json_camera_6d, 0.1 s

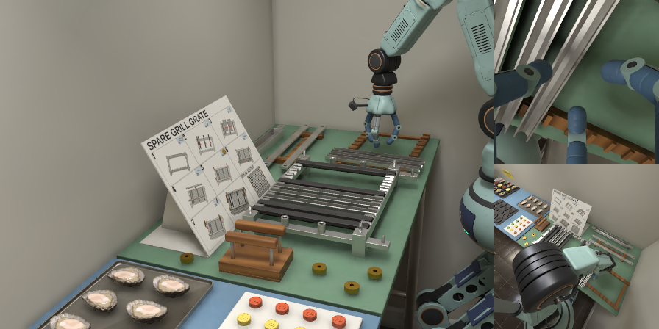R 417 -76 1715, 2 94 33, 47 -30 83, 46, tips 0 -31 147, 27 16 146, -26 16 146. Base. Camera 664, -4 -93 -38
{"arm": {"position": [0.417, -0.076, 1.715], "rotation": [-0.885, -0.138, 0.445, 0.465, -0.301, 0.832], "gripper": 0.046, "thumb": [0.000, -0.031, 0.147], "index": [0.027, 0.016, 0.146], "middle": [-0.026, 0.016, 0.146]}, "base": [0.000, 0.000, 0.000]}

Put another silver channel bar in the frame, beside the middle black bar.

{"arm": {"position": [0.416, -0.069, 1.718], "rotation": [-0.885, -0.137, 0.445, 0.466, -0.302, 0.832], "gripper": 0.045, "thumb": [0.000, -0.032, 0.147], "index": [0.027, 0.016, 0.146], "middle": [-0.026, 0.016, 0.146]}, "base": [0.000, 0.000, 0.000]}
